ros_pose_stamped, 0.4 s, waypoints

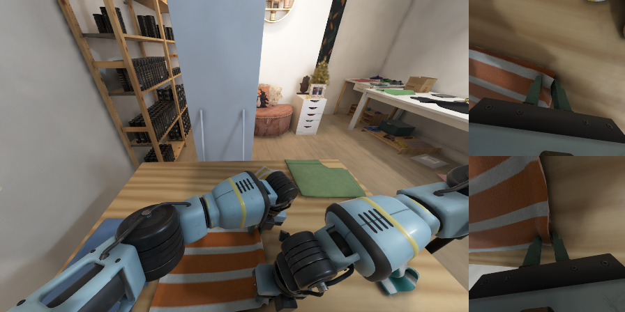R 329 -87 297, 1 25 -97, -1 -97 -25, 23. L 502 -91 297, 1 26 -97, -2 -97 -26, 23. Base. Head -3 34. Camera 209 -5 807, 82 -4 -57, -5 -100 0
right_pose: {position: {x: 0.3293, y: -0.0874, z: 0.2971}, orientation: {x: -0.992, y: 0.007, z: -0.002, w: 0.127}}
right_gripper: {position: 0.0231}
left_pose: {position: {x: 0.5025, y: -0.0906, z: 0.2972}, orientation: {x: -0.992, y: 0.013, z: -0.004, w: 0.129}}
left_gripper: {position: 0.0232}
base: {forward: 0.0000, left: 0.0000, turn_left: 0.000}
head: {pan: -0.051, tilt: 0.602}

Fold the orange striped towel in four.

right_pose: {position: {x: 0.3297, y: -0.0782, z: 0.2940}, orientation: {x: -0.994, y: 0.006, z: -0.001, w: 0.106}}
right_gripper: {position: 0.0131}
left_pose: {position: {x: 0.5031, y: -0.0807, z: 0.2931}, orientation: {x: -0.994, y: 0.013, z: -0.003, w: 0.107}}
left_gripper: {position: 0.0067}
base: {forward: 0.0000, left: 0.0001, turn_left: 0.000}
